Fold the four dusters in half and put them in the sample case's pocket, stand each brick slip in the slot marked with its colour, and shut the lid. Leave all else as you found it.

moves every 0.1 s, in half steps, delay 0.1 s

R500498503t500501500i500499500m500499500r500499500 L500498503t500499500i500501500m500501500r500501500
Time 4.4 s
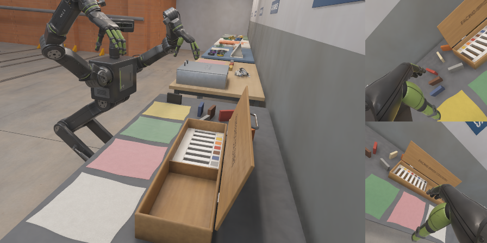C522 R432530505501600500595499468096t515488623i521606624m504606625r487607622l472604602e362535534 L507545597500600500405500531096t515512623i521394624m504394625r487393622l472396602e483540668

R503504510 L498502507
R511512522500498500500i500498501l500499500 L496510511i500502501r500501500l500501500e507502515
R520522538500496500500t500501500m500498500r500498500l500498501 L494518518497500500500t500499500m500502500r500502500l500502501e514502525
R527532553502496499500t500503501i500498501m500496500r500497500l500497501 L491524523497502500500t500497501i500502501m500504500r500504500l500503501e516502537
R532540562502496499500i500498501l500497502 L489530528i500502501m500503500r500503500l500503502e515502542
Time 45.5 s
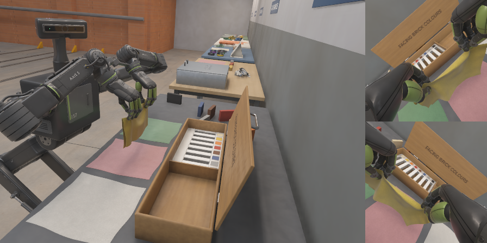C522 R455580461503600508600497495000t515553618i522556625m503558624r488550620l473556610e397562394 L464585499499600491408502538000t516455622i522442626m504445624r488448622l472446609e469555582

B508437500
B508440500
B507444499
B506447500
B506451500
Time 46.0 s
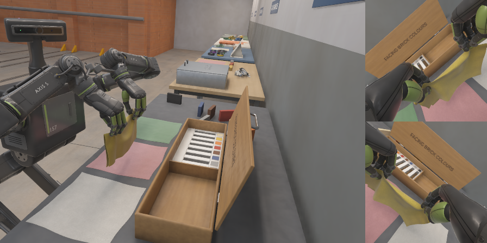C522 R449580429503600509600497495000t515553618i522556625m503558624r488550620l473556610e391562362 L457585467499600491408502539000t516455622i522442626m504445624r488448622l472446609e463555551

B506456500
B505460500
B504465500
B504471500
R498498504500500500500 B503476500
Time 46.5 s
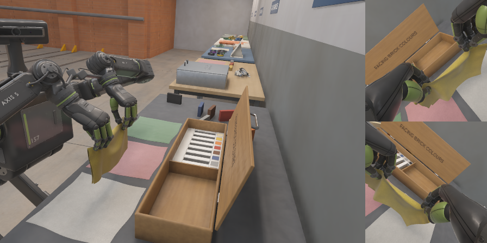C522 R445580411503600509600497495000t515553618i522556625m503558624r488550620l473556610e387562345 L453585448499600492408502539000t516455622i522442626m504445624r488448622l472446609e459555534

B503481500
B502487500
B501493500
hold
R498496504
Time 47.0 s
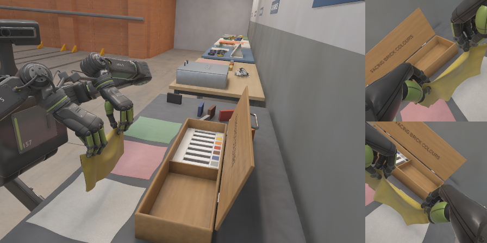C522 R443581403503600509600497495000t515553618i522556625m503558624r488550620l473556610e385562336 L452585441499600491408502539000t516455622i522442626m504445624r488448622l472446609e457555525

hold
hold
hold
hold
hold
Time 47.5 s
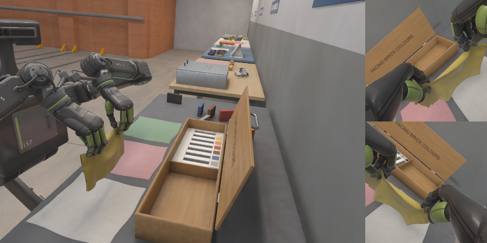C522 R443580403503600509600497495000t515553618i522556625m503558624r488550620l473556610e385562336 L452585441499600491408502539000t516455622i522442626m504445624r488448622l472446609e457555524

hold
R506490500 L506492500
R516482497 L517486498499500498500
R527474495500500497500 L527480495
R534470494499500496500 L534476494499500496500
R540466492499500496500 L540472494
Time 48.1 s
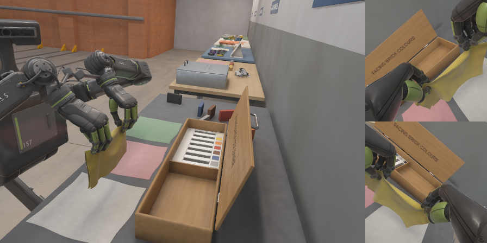C522 R449576402504600509600496495000t515553618i522556625m503558624r488550620l473556610e388560338 L457581440500600491408504539000t516455622i522442626m504445624r488448622l472446609e457555524

R543466489499500496500 L544472493499500496500
R545468491500500494500 L546476492498500494500
R546472489500500494500 L546480492498500494500
R546478489500500494500 L546484492498498494500
R548484488499500493500 L547486491498498494500
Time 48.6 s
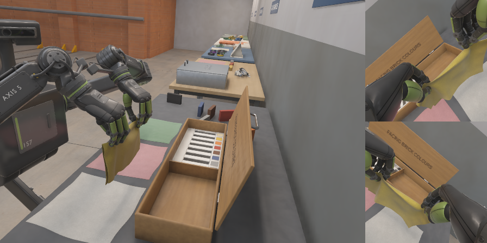C522 R460569400508599509600493496000t515553618i522556625m503558624r488550620l473556610e392559341 L469576438503599490408507539000t516455622i522442626m504445624r488448622l472446609e457555524

R548490488 L549492489498500494500
R548496488499500493500 L550496491498500494500
R549500489499500493500 L550498491496500493500
R551500488499502493500e515502511 L550498491496500493500e502506499
R552500487499502493500e515500511 L553500491496500493500e502506496
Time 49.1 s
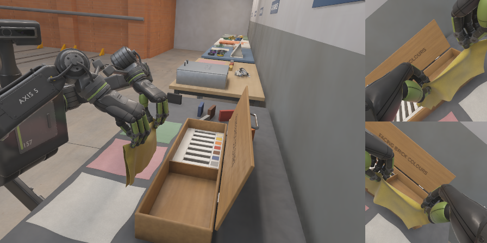C522 R476567396513599508599487496000t515553618i522556625m503558624r488550620l473556610e397559345 L484575434509599487409513538000t516455622i522442626m504445624r488448622l472446609e458558522

R552500487499500490500 L553500491496500493500e503508495
R552502487499500490500 L553500491495498491500
R552502487499500490500t504515492 L553500491497498490500
R552500487499502490500 L553502491498500491500
R551502488499502493500i498484493 L553502491496500493500
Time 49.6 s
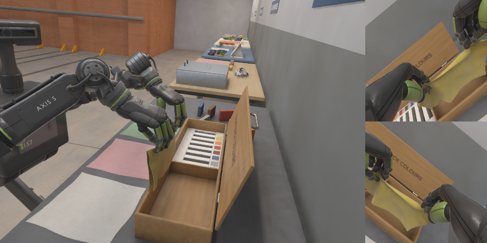C522 R489568394520598508598480496000t515553618i522556625m503558624r488550620l473556610e401561348 L498575431515598485410520537000t516455622i522442626m504445624r488448622l472446609e459559520

R549504487499500493500l500499500 L552502492496500493500
R549504487499500490500t504516491m501492497r500499500 L550504491498500491500
R548506485499502490500i499483493 L550506491498500491500
R546510486499502493500 L549510492496498493500
R546516486499500493500i500482493 L549514492496498493500
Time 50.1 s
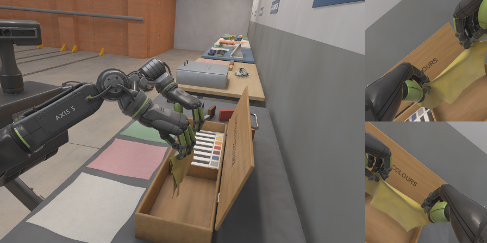C522 R504569390527596508596473496000t514554618i520557625m503558625r488549620l473555610e407563353 L512576428521596482411527538000t517455622i522442626m504445624r488448622l472446609e461562516

R548520488499500493500e516510515 L549516492496500493500e504514486
R546524486501500492500m501492496l500499500 L547518491496500493500e504512486
R545524491501500492500t504516491r500499499 L545522491496500493500e506514482
R543528492499502493500t501489506i497498501m500497501r499498501l500495500 L543524492496500493500
R527516495t501490506l500495500 L527514495
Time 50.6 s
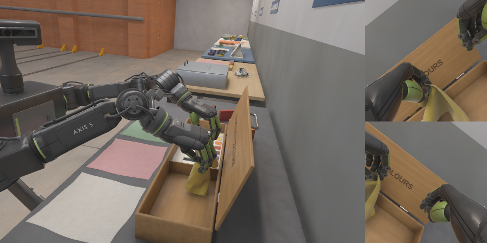C522 R517575387533594508595468496000t514554618i524552624m504556624r488549620l473554610e411567357 L526582425527594480413533536000t516455622i522442626m504445624r488448622l472446609e462566512

R507504499500500497500t501490505m500496501r499502501l500499500
Rt502495502i499495498m500499499
Rt503507497i499489496m501496498r500503500
Rt502499501i499494498m501498499 L497496500
Rt502496501i500496499m500499499
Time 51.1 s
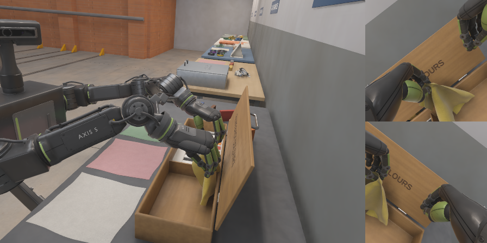C522 R519577387534594508594466496000t513550621i522553626m504554626r487551621l472552610e413568359 L528583425528594479413534536000t516455622i522442626m504445624r488448622l472446609e462568511

Rm500499499 L498498501
Rt501496500
hold
hold
Ri500498499
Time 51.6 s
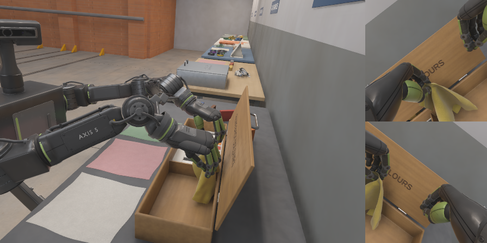C522 R519577387534594508594466496000t513548621i522552626m504554625r487551621l472552610e413568359 L528583425528594479413534536000t516455622i522442626m504445624r488448622l472446609e462568511

hold
Rt501498501i500498500
hold
hold
hold
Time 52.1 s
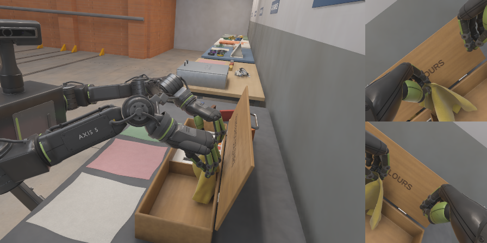C522 R519577387534594508594466496000t513547621i523552626m504554625r487551621l472552610e413568359 L528583425528594479413534536000t516455622i522442626m504445624r488448622l472446609e462568511

hold
hold
hold
Rt500498500
hold
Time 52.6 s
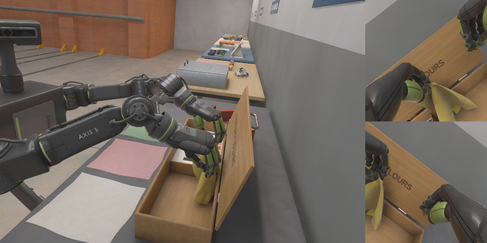C522 R519577387534594508594466496000t513546622i523552626m504554625r487551621l472552610e413568359 L528583425528594479413534536000t516455622i522442626m504445624r488448622l472446609e462568511

hold
Rm500499500
hold
hold
hold
hold
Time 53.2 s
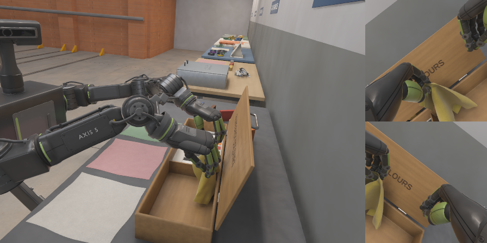C522 R519577387534594508594466496000t513545621i523551626m504553625r487551621l472552610e413568359 L528583425528594479413534536000t516455622i522442626m504445624r488448622l472446609e462568511

hold
hold
R492494499503500500500t501500501i500499500 L493490501
R486490499507500502500t501498501i501500500r500501500l500502500 L489482502500500503500
R479486500512498505500t501494502i500504501m500502500r500504500l500505500 L483472504498502504500
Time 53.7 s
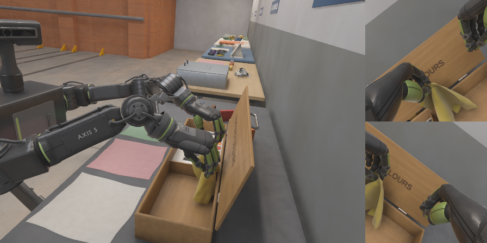C522 R519576387534594509594466495000t513545622i523551626m504553625r487551621l472552610e413568359 L527582425528594479413534536000t516455622i522442626m504445624r488448622l472446609e462568511

R474482501515498505500t501489502i500508501m500505500r500508500l501505499 L481468506500502506500
R470482499518498506500t501487501i500512501m500507500r500508500l500509500 L478464508500502506500
R469482501519498507500t500492501i500508500m500504500l500506500 L475462508500500506500
R470484502521498506500t500493500i499510500m500506500r500507500l500507500 L475462508500500506500
R470486505521498506500i499505499m500505500l500506500 L474464507501500507500
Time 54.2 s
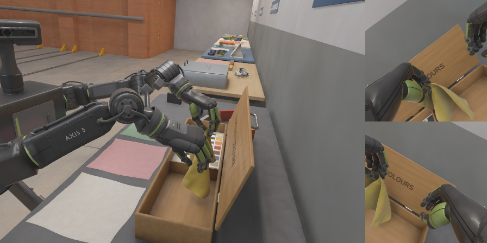C522 R512572387528593524596473492012t514533624i523560627m504559625r487560621l473562609e410568355 L522574427523595478412530537000t516455622i522442626m504445624r488448622l472446609e461564512

R470488505521500506500t501495500i499506499m500506500r500506500l500506500 L474464509501500507500
R470488505519500507500t501495501m500505500r500505500l500505500 L474468509501502507500
R471490506520500504500t501495501i499504499m500505500r500505500l500505500 L474466509499502508500
R472492508520498504500t500495501i499505500m500506500r500505500l500506500 L474468509499500508500
R472494511521498506500t500496500r500504500 L472470508501498507500
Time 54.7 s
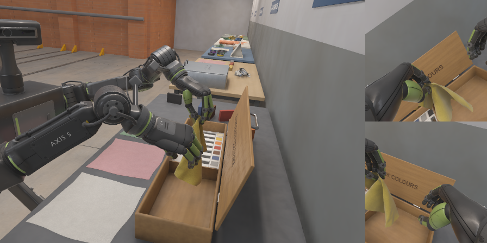C522 R504570389524588541597479488027t515525624i521568625m504568625r487568621l473570609e406570350 L516566429516596478410523537000t516455622i522442626m504445624r488448622l472446609e460559513

R472494511520500504500t500496500i500505500m500505500r500505500l500505500 L471470509501498507500
R472494514520500504500t500496500r500504500 L471472509501498507500e491478502
R473494515520500504500t500495500i500504500m500504500r500505500l500504500 L471472512501496507500
R475496517520500504500i500504500m500504500l500504500 L471472512502496509500
R476494518521500503500t500495500i500505500m500505500r500504500l500505500e484508485 L471474509501496510500
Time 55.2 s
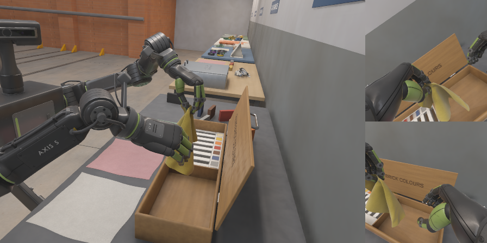C522 R496569393519579558598487485042t515518624i521575626m504575625r487576621l473578609e402575345 L507558432509597479408516535000t516455622i522442626m504445624r488448622l472446609e458553513

R477498517520500504500m500503500e485508486 L474478509499496508500
R479498515515500503500i500503500m500503500r500503500e488514489 L475482508501496507500
R485498513513500502500m500501500l500501500 L481486509
R491498511508500501500 L487490506501498504500
R494498505 L494492505
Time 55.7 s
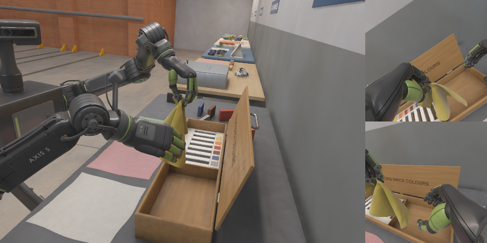C522 R492568397518571568598491484049t514515624i521579626m504579625r487580621l473581609e399577342 L502554433505598480406511532000t516455622i522442626m504445624r488448622l472446609e457550513

hold
hold
hold
hold
hold
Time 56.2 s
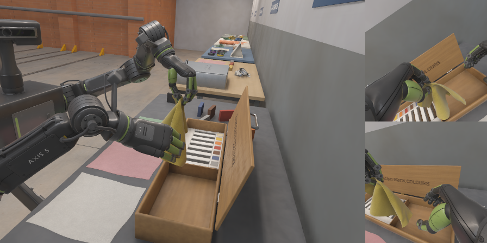C522 R492568397518571568598491484049t514515624i521579626m504579625r487580621l472582609e399578342 L502554434504598480406510532000t516455622i522442626m504445624r488448622l472446609e456549513

hold
hold
hold
hold
hold
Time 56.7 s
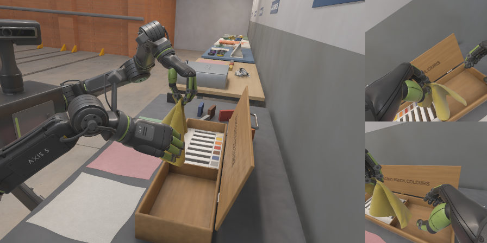C522 R492568397518571568598491484049t514515624i521579626m504579625r487580621l472582609e399578342 L502554434504598480406510532000t516455622i522442626m504445624r488448622l472446609e456549513

hold
hold
hold
hold
hold
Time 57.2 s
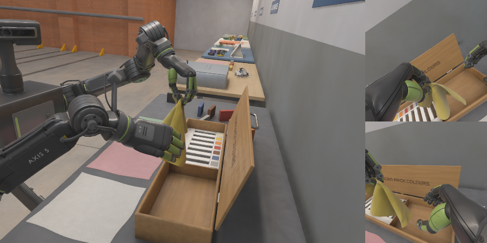C522 R492568397518571568598491484049t514515624i521579626m504579625r487580621l472582609e399578342 L502554434504598480406510532000t516455622i522442626m504445624r488448622l472446609e456549513

hold
hold
hold
hold
hold
hold
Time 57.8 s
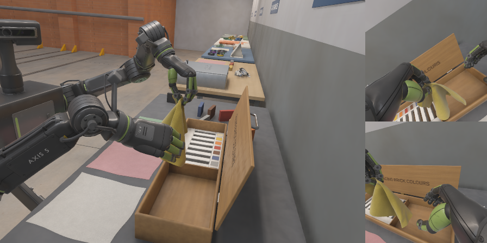C522 R492568397518571568598491484049t514515624i521579626m504579625r487580621l472582609e399578342 L502554434504598480406510532000t516455622i522442626m504445624r488448622l472446609e456549513

hold
hold
R493498504502506499500
R484500506505512496500
R477502510506518495500
R474504509506522492500
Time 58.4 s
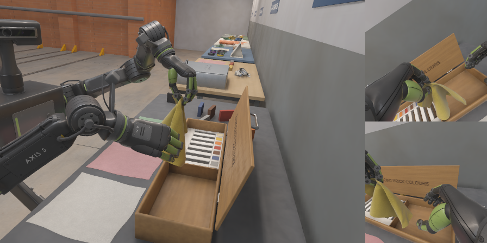C522 R491569398521569569597490479049t514515624i521579626m504579625r487580621l472582609e397578341 L502554434504598480406510532000t516455622i522442626m504445624r488448622l472446609e456549513

R471504512506526492500
R469506513508528493500
R471504515509528492500
R472506516508530491500i500499500
R475506517508530491500
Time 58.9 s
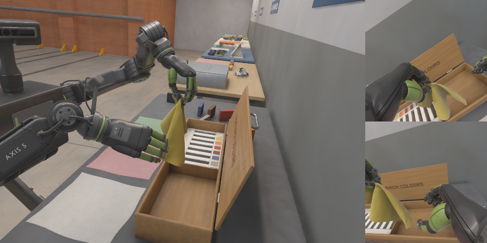C522 R484570400542562566589486456049t514515624i521579626m504579625r487580621l472582609e389581335 L502554434504598480406510532000t516455622i522442626m504445624r488448622l472446609e456549513

R476506515509528492500
R479508515509528492500
R480508517509528492500m500499500r500499500l500499500e515504508
R482508518508530491500
R483506517508530491500
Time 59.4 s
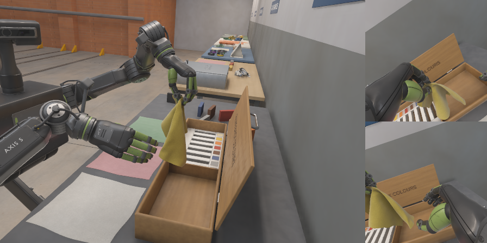C522 R479573404563553556573484433049t515515624i521579626m504579625r487580621l472581609e390583336 L502554434504598480406510532000t516455622i522442626m504445624r488448622l472446609e456549513

R486506517509528492500 L496496501499500498500
R490508519509528492500t500501500i500499500
R493508522508528491500 L498500501
R494508526508530491500
R495510531509530492500
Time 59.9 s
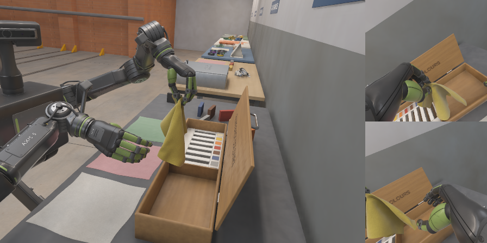C522 R477574408581543541551485415048t515515624i521578626m504578625r487579621l472581609e400585343 L502554433504598480406511532000t516455622i522442626m504445624r488448622l472446609e456550513

R498510531508526493500
R499506520503516495500e535524544
Re519548531
R497500500500502500500e510562523
R497500500e510580533
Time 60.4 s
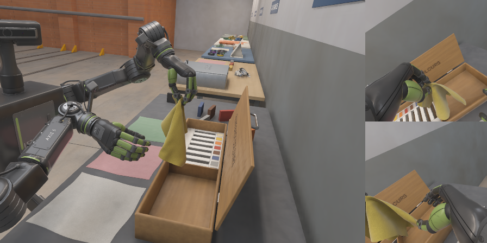C522 R477576413589536527534487407047t515516624i521578626m504578625r487579621l472581609e410589354 L502554434504598480406511532000t516455622i522442626m504445624r488448622l472446609e456550513

Re507576536
R501502507502506499500m500499500r500499500l500499500e511552538
R502504524503514495500e524562574
R503508534506522492500e524598622
R503514534508526493500e514600636
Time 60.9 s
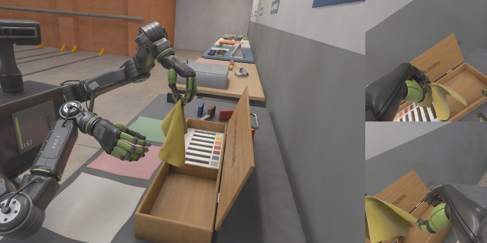C522 R477576415592534522527488404047t515516624i521578626m504578625r487578621l472580609e416613374 L502554433504598480406511532000t516455622i522442626m504445624r488448622l472446609e456549513

R502512527506524495500e503566608
R499500498500500500500
hold
hold
hold
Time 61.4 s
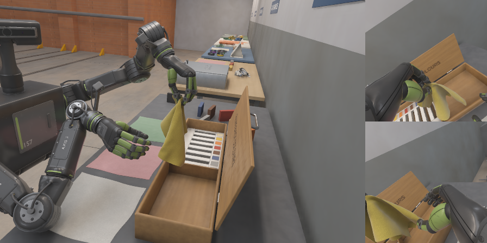C522 R477577417593532518522490403047t515516624i521578626m504577625r487578621l472580609e416615377 L502554434504598480406511532000t516455622i522442626m504445624r488448622l472446609e457550513

hold
hold
hold
R499488498e500492500 L497488500e500490500
R497472500e500476500 L497472500e500474500
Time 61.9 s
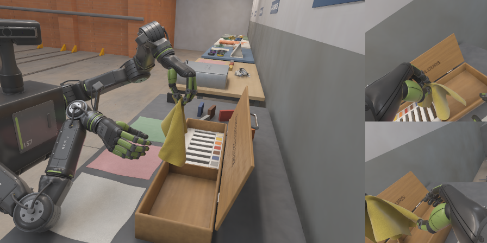C522 R478577417593532518522490403047t515516624i521578626m504577625r487578621l472580609e416615377 L502554434504598480406511532000t516455622i522442626m504445624r488448622l472446609e457550513

R497454500e501458502 L497454500e500460497
R497446500e503452500 L496444498e499452496
R497448500e503452500 L497448500e499454496
R497454500e501456502 L497454500e500458497
R497458500e500460500 L497458500e502460499
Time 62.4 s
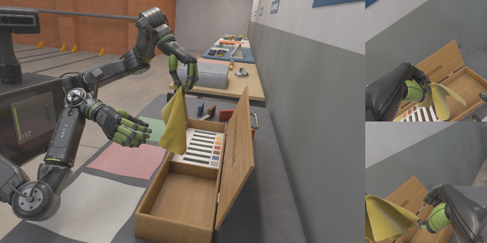C522 R478566417593532518522490403047t515516624i521578626m504577625r487578621l472580609e417605378 L502543434504598480406511532000t516455622i522442626m504445624r488448622l472446609e456539512

R497466500e496466498 L497466500e501464502
R497482500e493478495 L497482500e504476505
Re495492497
hold
hold
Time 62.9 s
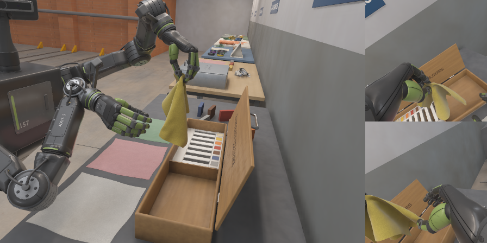C522 R478560417593532518522490403047t515516624i521578626m504577625r487578621l472580609e416598377 L502536434504598480406511532000t516455622i522442626m504445624r488448622l472446609e457532513

hold
hold
hold
R501498502
R505500503
R510504505
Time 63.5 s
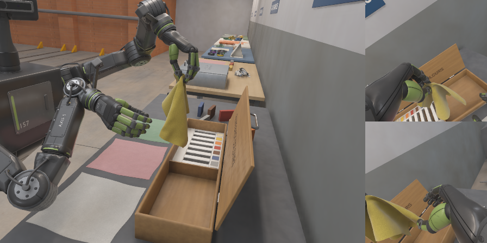C522 R478560417593532518522490403047t515516624i521578626m504577625r487578621l472580609e416598377 L502536434504598480406511532000t516455622i522442626m504445624r488448622l472446609e457532513

R512506508
R513506510
R515508508
R517508507
R518506506
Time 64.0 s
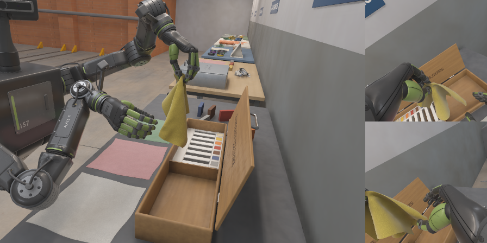C522 R482562419593532518522490403047t515516624i521578626m504577625r487578621l472580609e416599379 L502536434504598480406511532000t516455622i522442626m504445624r488448622l472446609e457532513

R518506506
R517506507
R517506504
R517506504
R515504503
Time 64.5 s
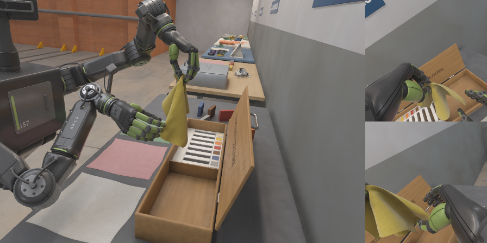C522 R487564421593532518522490403047t515516624i521578626m504577625r487578621l472580609e416600381 L502536434504598480406511532000t516455622i522442626m504445624r488448622l472446609e457532513

R514504501
R511502501
R506500500
hold
hold
